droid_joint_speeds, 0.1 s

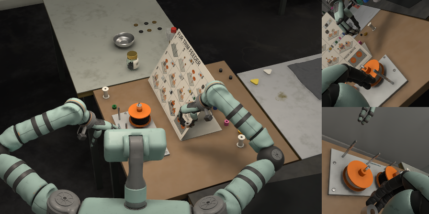R joints 99 70 -39 98 135 -97 15, 595 -157 140, 0 0 -100, 36 93 0, 14, tips 12 26 104, 18 52 105, 4 52 105. L joints 106 86 -50 123 131 -79 27, 501 140 132, 0 0 -100, -45 89 0, 81, tips 13 11 103, 18 -89 104, 4 -89 106. Torso joints 43. Base. Camera -699 -111 1428, 73 3 -68, 4 -100 0

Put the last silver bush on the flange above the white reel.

[0.48, -0.52, -0.26, -0.25, -0.20, -0.04, 0.37, 1.00, 0.000, 0.000, 0.000, 0.000, 0.000, 0.000, 0.000, 0.000, 0.000, 0.00, 0.00, 0.00, 0.00, 0.00, 0.00, 0.00, 0.00, 0.000, 0.000, 0.000, 0.000, 0.000, 0.000, 0.000, 0.000, 0.000, 0.000, 0.000, 0.000, 0.00]
